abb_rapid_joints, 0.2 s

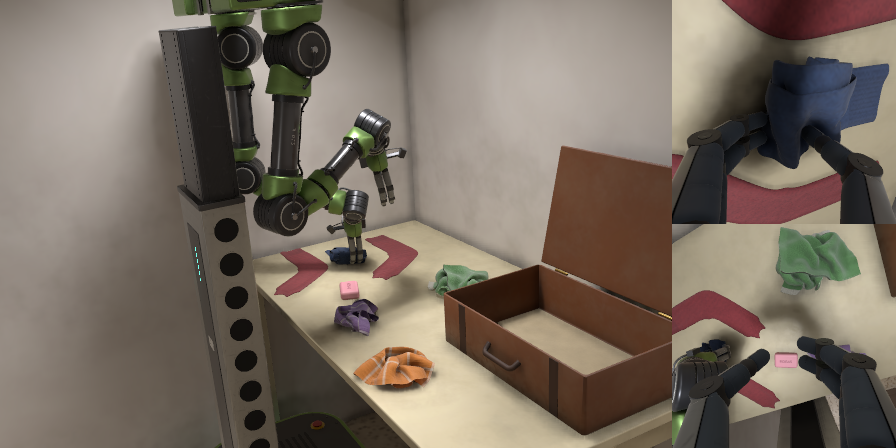R joints -15 -21 142 31 -89 127, 347 -98 291, 17 1 -98, -30 -95 -6, 30, tips 0 -24 145, 12 23 146, -12 23 146. L joints -30 -10 87 -50 -93 -70, 365 184 26, 5 20 -98, 26 94 20, 37, tips 0 28 145, 12 -26 147, -12 -26 147. Torso joints 761. Base. Camera -497 -1692 815, 38 87 -31, 90 -42 -9
T_ROB_R: MoveAbsJ [-14.7,-20.7,142.5,31.0,-88.7,127.5], vmax, fine, tool0;
T_ROB_R: g_MoveTo 30.0;
T_ROB_R: Set_thumb [0.0,-24.3,145.4];
T_ROB_R: Set_index [11.5,22.6,146.4];
T_ROB_R: Set_middle [-11.5,23.0,146.1];
T_ROB_L: MoveAbsJ [-30.1,-10.3,86.6,-49.5,-92.7,-70.4], vmax, fine, tool0;
T_ROB_L: g_MoveTo 37.0;
T_ROB_L: Set_thumb [0.0,28.0,145.3];
T_ROB_L: Set_index [11.5,-26.3,146.5];
T_ROB_L: Set_middle [-11.5,-26.0,146.5];
Set_torso [761.0];
Set_base [0.0,0.0,0.0];

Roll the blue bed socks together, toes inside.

T_ROB_R: g_MoveTo 30.2;
T_ROB_R: Set_thumb [0.0,-24.7,145.6];
T_ROB_R: Set_middle [-11.5,23.1,146.1];
T_ROB_L: MoveAbsJ [-29.3,-10.4,86.9,-49.2,-92.2,-71.0], vmax, fine, tool0;
T_ROB_L: g_MoveTo 27.9;
T_ROB_L: Set_thumb [0.0,23.0,145.3];
T_ROB_L: Set_index [11.5,-21.3,146.5];
T_ROB_L: Set_middle [-11.5,-21.0,146.5];
Set_base [0.0,0.1,0.0];
